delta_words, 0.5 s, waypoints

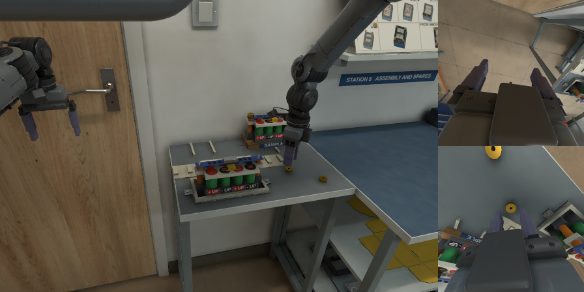R 244 455 727, -1 100 -1, -52 -1 -86, 38. L -436 333 642, 0 100 0, 95 0 30, 94. Base. Camera 507, 1 49 87, 100 -2 0

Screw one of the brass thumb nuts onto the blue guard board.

R right 2 down 35 near 1 tipaway 0 L right 0 B500500500
